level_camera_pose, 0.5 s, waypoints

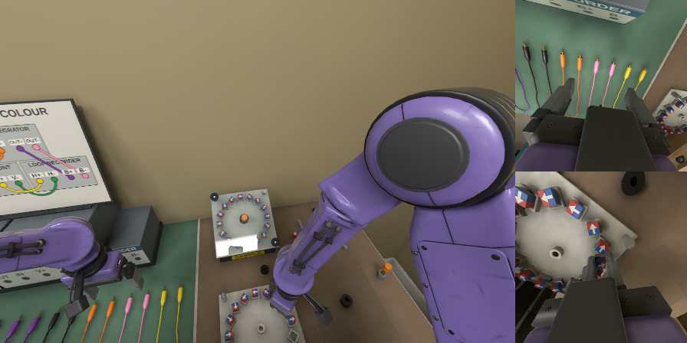R 75 621 203, 0 100 0, 56 0 83, 21. L -347 531 209, 0 100 0, 98 0 20, 94. Base. Camera 653, 0 62 79, 100 0 0
R519655301500600500556500583021 L413633302500600500598500520094 B500500500

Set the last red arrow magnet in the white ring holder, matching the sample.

R520647309500600500554500584031
